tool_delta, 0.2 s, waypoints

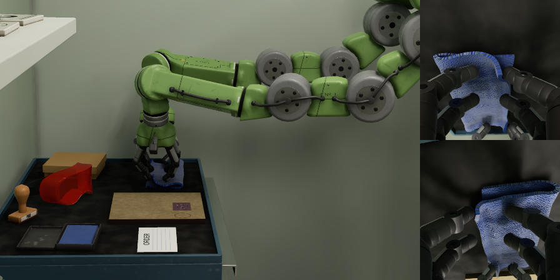R -132 484 1755, -1 94 -35, 100 -1 -4, 32, tips 18 -24 147, 18 24 147, -18 24 147, -18 -24 147. L -118 482 1629, 1 94 35, -100 0 4, 24, tips 18 20 146, 18 -20 146, -18 -20 147, -18 20 147. Camera 518, 1 24 97, 100 -2 0

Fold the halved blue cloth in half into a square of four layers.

R499486497500500500500t500500500i500500500m500500500r500500500 L498514497500500500499t500500500i500499500m500500500r500500500
